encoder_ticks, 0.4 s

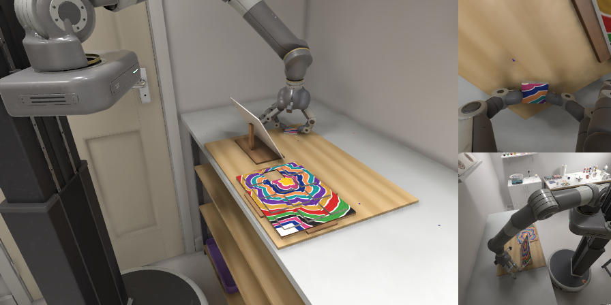R joints -51 72 -30 75 -112 -50 30, 606 385 879, 1 15 -99, -95 32 3, 40, tips 0 -33 158, 30 125 157, 0 30 160, -30 124 157. Torso joints 943. Base. Camera 444 -673 1369, -6 87 -48, 100 5 -4
1470,2867,1711,2905,773,1483,2393,40,0,-33,158,30,125,157,0,30,160,-30,124,157,943,0,0,2048

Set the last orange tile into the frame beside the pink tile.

1469,2856,1708,2911,770,1476,2394,25,0,-30,157,30,116,164,0,27,159,-30,116,164,943,0,0,2048
